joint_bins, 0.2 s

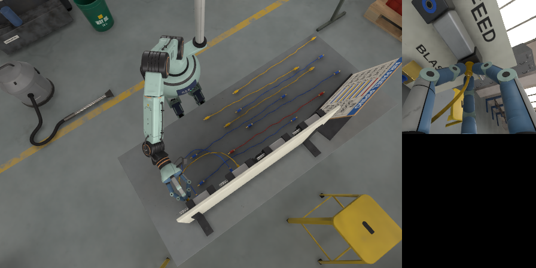R joints 39 38 88 -53 -54 100, 666 -346 1091, 99 2 -11, 8 -86 50, 12, tips 0 -14 146, 12 7 146, -12 7 146. Torso joints 243. Base. Camera 844 -285 2083, -35 13 -93, 54 84 -8

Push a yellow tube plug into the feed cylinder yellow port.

128 128 129 128 128 128 25 128 126 128 130 129 128 126 130 128 128 128 128 128
